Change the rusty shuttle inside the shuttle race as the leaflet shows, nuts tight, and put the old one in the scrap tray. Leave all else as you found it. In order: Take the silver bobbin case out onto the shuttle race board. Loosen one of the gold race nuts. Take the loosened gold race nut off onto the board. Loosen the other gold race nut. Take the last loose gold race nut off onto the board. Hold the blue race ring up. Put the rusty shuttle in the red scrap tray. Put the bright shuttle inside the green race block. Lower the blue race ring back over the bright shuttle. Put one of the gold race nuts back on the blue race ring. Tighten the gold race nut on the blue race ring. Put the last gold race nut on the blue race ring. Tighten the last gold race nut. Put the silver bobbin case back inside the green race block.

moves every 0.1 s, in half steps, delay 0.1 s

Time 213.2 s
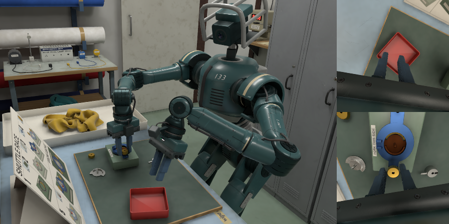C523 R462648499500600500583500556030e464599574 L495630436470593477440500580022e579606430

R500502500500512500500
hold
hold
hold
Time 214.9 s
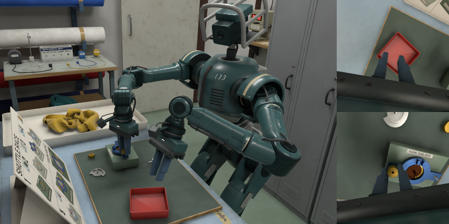C523 R462648498500600501419499558022e464597573 L495630436470593477440500580022e579606430

R498500501497392499500
R498500501498394501500
R498500501498394501500
R498500501498394501500
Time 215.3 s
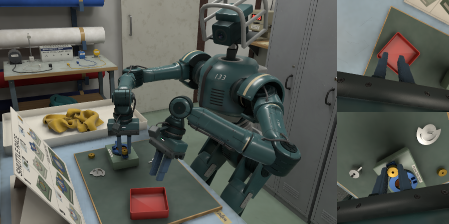C523 R462648498500600501402500480022e464596573 L495630436470593477440500580022e579606430

R498500501497394502500
R498500501498394501500
R498500501498392501500
R498500501498392501500
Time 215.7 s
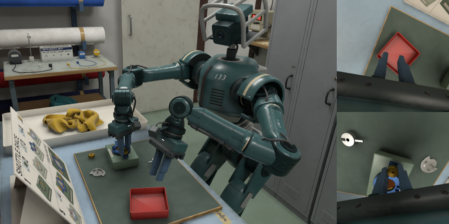C523 R462648498500600500447500415021e464596573 L495630436470593477440500580022e579606430

R498500501498392501500
R498500501498394501500
R498500501498394501500
R499500498499400503500
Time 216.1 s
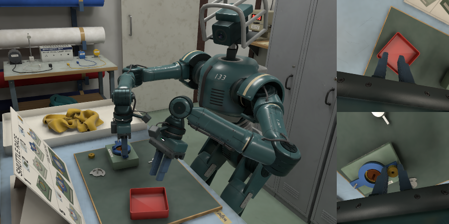C523 R462648499500600500526500403021e463595574 L495630436470593477440500580022e579606430

R499502498499432503500
R499500498500468500500
R500498500500488500500
R499496498
